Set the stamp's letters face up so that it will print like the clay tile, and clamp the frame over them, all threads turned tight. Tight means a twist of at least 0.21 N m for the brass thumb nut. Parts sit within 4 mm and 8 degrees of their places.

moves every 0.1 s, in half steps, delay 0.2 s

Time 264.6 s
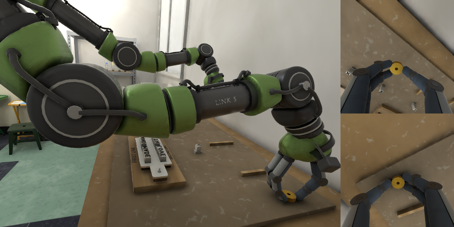C515 R569567328500600500401500511023t500479645i512519646m488520647e468518306 L547545441500600499574500433019t500518644i512481646m488483646e453498423

Rt500506498i500495499m500495499
Rt500508497i500494498m500493498
Rt500508497i500494498
Ri500494498m500493498
hold
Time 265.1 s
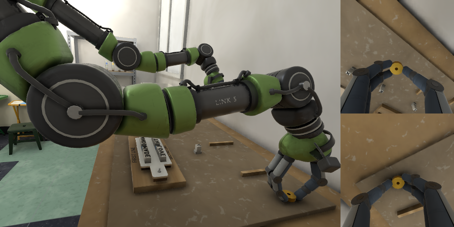C515 R569567328500600500401500511018t500482644i512518646m488518646e468518306 L547545441500600499574500433019t500518644i512481646m488483646e453498423

hold
R498486500
R498472500
R498446500 Lt500494499i500508497
R498422500
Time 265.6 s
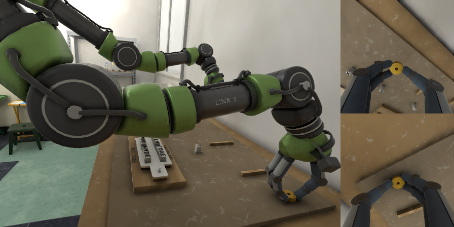C515 R569566328500600500401500511018t500482644i512517646m488517646e468517306 L547545441500600499574500433019t500518644i512481646m488483646e453498423

R497406497
R497404497
R497420497502500500500
R498440500
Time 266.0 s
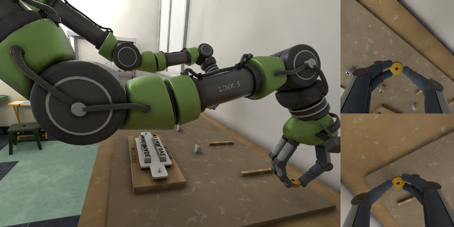C515 R569554328500600500401500511018t500482644i512517646m488517646e469516307 L547545441500600499574500433019t500519645i512482646m488484645e453498423

R498466500
hold
hold
R498496500
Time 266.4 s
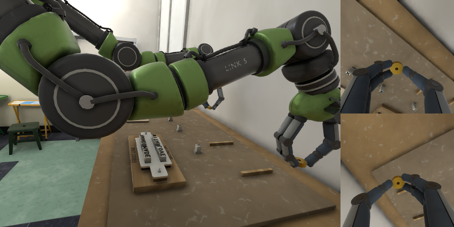C515 R569545327500600501401500511018t500482644i512517646m488517646e471514307 L547545441500600499574500433019t500519645i512482646m488484645e453498423

hold
hold
R498496500 L498494500
R498490500e502490500 L498488500e504484501
R498478500e502478500 L499478498e504474501
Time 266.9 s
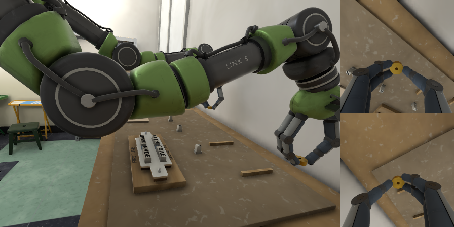C515 R569545328500600501401500511018t500482644i512517646m488517646e471514307 L547545441500600499574500433019t500519645i512482646m488484645e453498423

R496466499e502466500 L497466497e504462501
R496454499e502454500 L497454497e504450501
R496444499e502446500 L496444499e504442501
R498434500e506442501 L496434499e506438501
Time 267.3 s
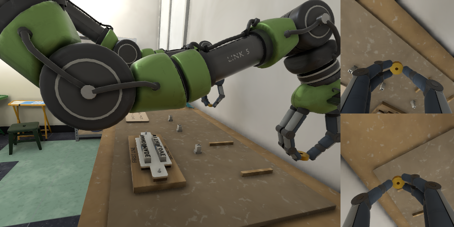C515 R569540328500600501401500511018t500482644i512517646m488517646e471510307 L547540441500600499574500433019t500519645i512482646m488484645e453494423

R498438500e506442501 L498436500e506440501
R498442500e504444501 L498440500e506442501
R498448500e502446500 L498448500e504442501
R499448498e502446500 L496448499e504442501
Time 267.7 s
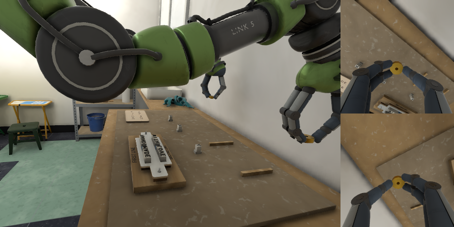C515 R568530328500600501401500511018t500482644i512517646m488517646e471501307 L547530441500600499574500433019t500519645i512482646m488484645e453485423

R499446498e502444500 L496446499e504442501
R498446500e502444500 L496446499e504442501
R498446500e502446500 L496446499e504440501
R498446500e502444500 L496444499e504440501
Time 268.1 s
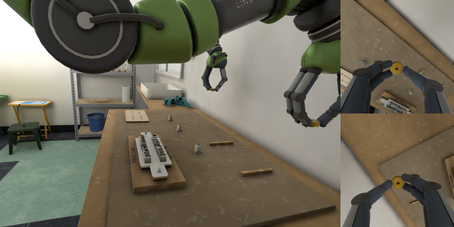C515 R569521327500600501401500511018t500482644i512517646m488517646e471493307 L547521441500600499574500433019t500519645i512482646m488484645e453476423

R498446500e502444500 L498446500e504440501
R498448500e502446500 L498446500e504440501
R496448499e502446500 L498448500e504442501
R496448499e502446500 L497448497e504442501
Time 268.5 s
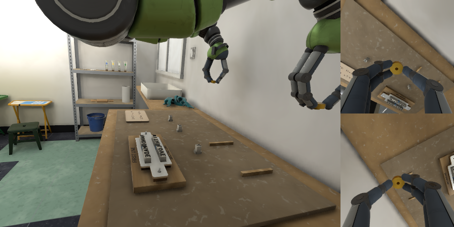C515 R569513328500600501401500511018t500482644i512517646m488517646e471484307 L548513441500600499574500433019t500519645i512482646m488484645e453468423

R496446499e502444500 L497446497e504442501
R498444500e504444501 L497444497e504440501
R498446500e504444501 L496446499e504440501
R498448500e504444501 L496448499e504440501
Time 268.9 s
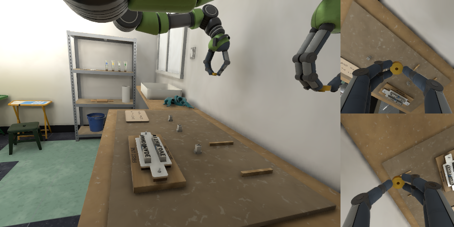C515 R568504328500600501401500511018t500482644i512517646m488517646e471476307 L548504441500600499574500433019t500519645i512482646m488484645e453459423

R499446498e502444500 L496446499e504440501
R499448498t500506499m500493497e502444500 L496446499e504440501
R499444498e504444501 L496444499e506440501
R496448499e502446500 L496448499e506440501
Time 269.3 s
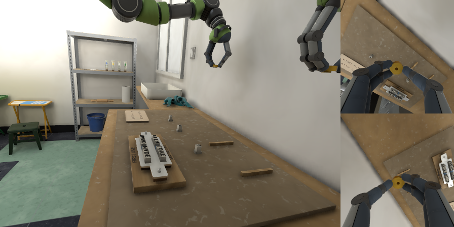C515 R569496327500600501401500511018t500482645i512517646m488517646e471467307 L547496441500600499574500433019t500519645i512482646m488484645e453451423

R496446499e502446500 L498446500e506440501
R496450499e502446500 L498450500t500493497i500507498m500502500e506440501
R498456500e502446500 L496454499e504442501
R498466500e500454500 L496466499e504450501
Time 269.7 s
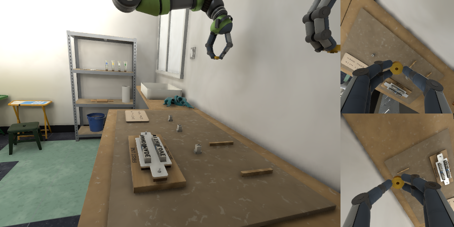C515 R569487327500600501401500511018t500481645i512517646m488517646e471459307 L548487441500600499574500433019t500519645i512482646m488483646e453442423

R498478500e500468500 L496478499e504464501
hold
hold
hold
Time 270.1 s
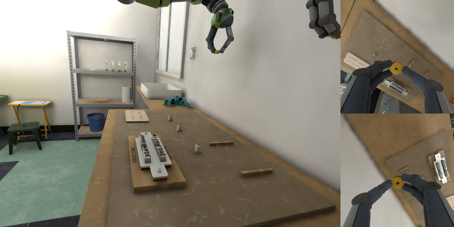C515 R569483327500600501401500511018t500481645i512517646m488517646e471453307 L547483441500600499574500433019t500518644i512481646m488483646e453437423

R496498499500502498500 L497498497
R487506501500512498500 L488504491m500504499
R473518501500528500500 L476516482500498500500
R451536504500554500500 L456534468500494500500
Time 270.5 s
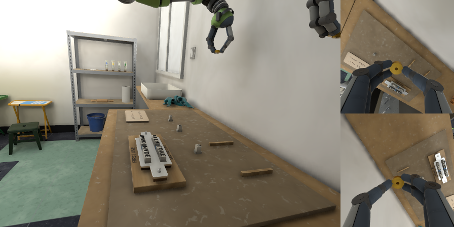C515 R568484328501600501401500513018t500481645i512517646m488517646e470454307 L547483440500600499574500433019t500518644i512481646m488483646e453437423

R433552506500580500500 L437554455500490500500
R413570509500604500500 L420572443500486500500
R403582509500618500500 L408582432500484500500
R396588511500628500500 L401588428502484500500
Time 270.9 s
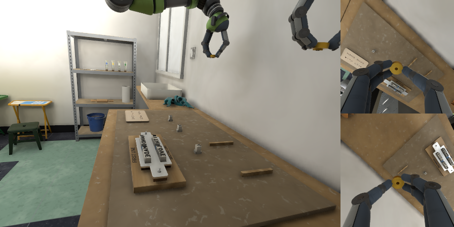C515 R559492329500600501413500550018t500481645i512517646m488517646e464458309 L539492434500600500577500436019t500518644i512481646m488483646e444450418

R400592512500630498500 L399592425502484500500
R423596520509628490500 L399594425500484500500
R449600531518624478500 L399594425500482500500
R471600540530622470500 L399592425500482500500
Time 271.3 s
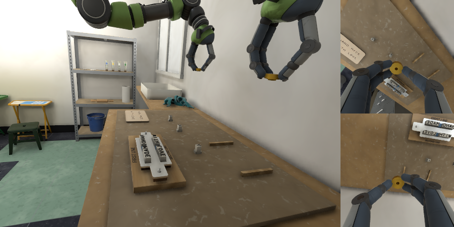C515 R543507331503600503469499595018t500481645i512517646m488517646e457463311 L523507422500600500583500444019t500518644i512481646m488483646e426466409

R481596545541620469500 L399592425500482500500
R477586544548620475500 L399592425500484500500
R464580538549620484500 L399592425500484500500
R445574530547622495500 L399592425500484500500
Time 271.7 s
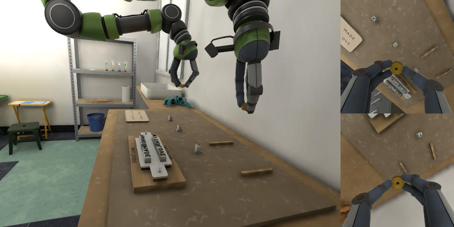C515 R539524339525596513534478591018t500481645i512517646m488517646e453465310 L507523410500600500588500453019t500518644i512481646m488483646e406475401

R427572519544624507500 L401592426500484500500
R407570508536624519500 L403592428500484500500
R390570495530620530500t500508497m500495499 L409590434500484500500
R376570485517604537500 L428582449500488500500
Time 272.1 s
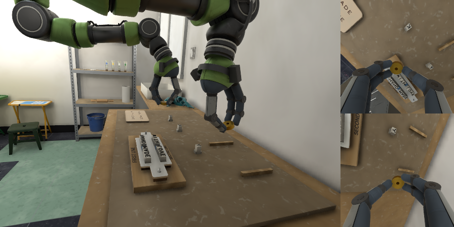C515 R529536343535592515583462540018t500481645i512517646m488517646e445470306 L491538397500600501592500461019t500518644i512481646m488483646e388479396

R370570478508584543500 L449570465500492500500
R375566471497556545500 L472554481
R387558467491532545500 L486542490498498500500
R413546470491512537500 L495528497
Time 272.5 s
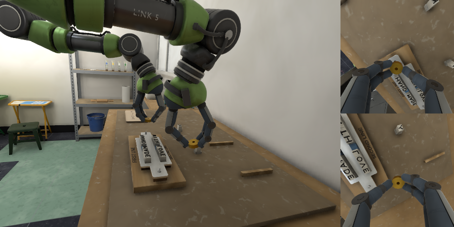C515 R508548340519598506598481490018t500482645i512517646m488518646e436474301 L481551390500600501594500467019t500518644i512481646m488483646e379479396

R440534477491504529500 L498520500
R465522485t500506498m500493498 L498512500t500495499
R483512494 L498508500
hold
